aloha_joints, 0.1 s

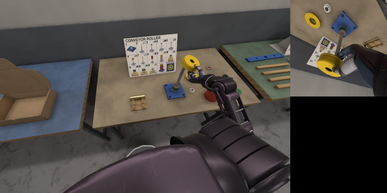R joints -26 38 38 125 -127 52 14, 419 -425 292, 97 -19 13, 18 24 -95, 22, tips 13 22 104, 21 56 105, 6 56 105, -8 35 47, -18 35 43. Torso joints 767. Base. Camera 114 -28 694, 49 -19 -85, -36 -93 0
[-0.453, 0.665, 0.664, 2.177, -2.208, 0.901, 0.249, 0.27, 0.013, 0.022, 0.104, 0.021, 0.056, 0.105, 0.006, 0.056, 0.105, -0.008, 0.035, 0.047, -0.018, 0.035, 0.043, 0.767, 0.000, 0.000, 0.000]

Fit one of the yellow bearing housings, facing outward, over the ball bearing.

[-0.400, 0.730, 0.592, 2.233, -2.375, 1.038, 0.326, 0.09, 0.017, 0.055, 0.089, 0.017, 0.038, 0.098, 0.004, 0.039, 0.097, -0.008, 0.035, 0.047, -0.018, 0.035, 0.043, 0.768, 0.000, 0.000, 0.000]
